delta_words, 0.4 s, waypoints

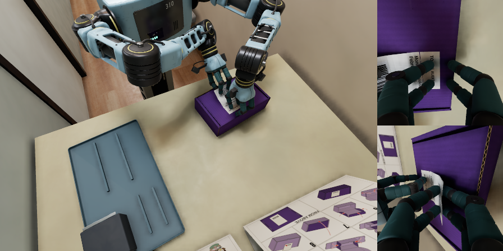R 118 599 486, 38 70 -60, -36 71 61, 0, tips 19 -6 131, 19 7 131, -19 7 131, -19 -6 130. L 169 614 407, 4 100 -7, 53 -8 -85, 20, tips 19 19 131, 19 -17 130, -19 -17 130, -19 19 131. Base. Camera 706, -3 88 47, 100 3 0

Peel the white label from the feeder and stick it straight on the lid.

R right 0 tipaway 0 open 4t500495500i500505500m500504500r500495500 L right 1 down 11 near 2 tipaway 0 open 6t500500500i500494503m500496503r500500500 B500500500
